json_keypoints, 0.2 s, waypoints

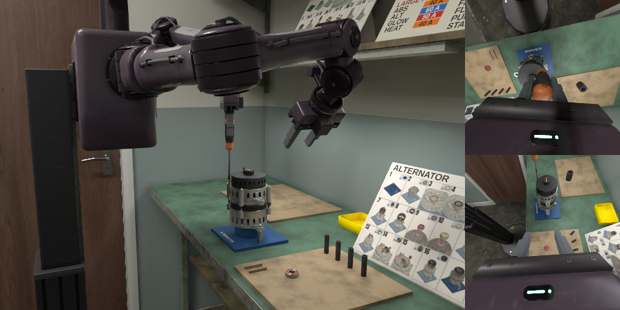R 432 -270 366, 0 71 -71, 100 0 0, 50. L 416 112 350, 0 0 -100, 27 96 0, 33. Base. Camera -87 -1055 494, 40 90 -17, 91 -40 0
{"right": {"points": [432.4, -355.0, 450.6, 397.6, -270.3, 365.6, 467.2, -270.0, 365.8]}, "left": {"points": [415.8, 112.4, 469.6, 423.2, 137.7, 349.5, 408.9, 86.8, 349.6]}, "base": [0.0, 0.0, 0.000]}

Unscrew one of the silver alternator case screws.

{"right": {"points": [431.7, -355.1, 450.9, 396.9, -270.5, 365.8, 466.5, -270.2, 366.0]}, "left": {"points": [415.4, 112.3, 474.4, 426.1, 131.0, 354.4, 404.9, 93.4, 354.4]}, "base": [0.0, 0.1, 0.000]}
